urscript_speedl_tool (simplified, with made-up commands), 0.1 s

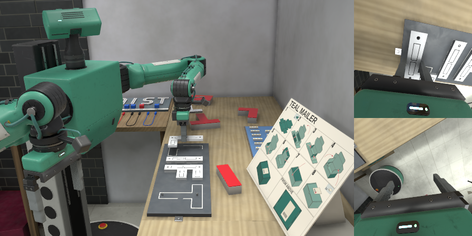R -260 385 602, 0 100 0, -35 0 -93, 110. L 6 546 1290, 0 100 0, -6 0 -100, 35. Base. Camera 606, -1 34 94, 100 4 0

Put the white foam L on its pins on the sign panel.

right: speedl(in_tool([-0.003, -0.003, -0.003, 0.00, 0.00, 0.00]), a=5)
right: rq_move(0)
left: speedl(in_tool([-0.001, 0.004, 0.022, 0.00, 0.00, 0.00]), a=5)
left: rq_move(195)
set_base([0.000, 0.000, 0.00])
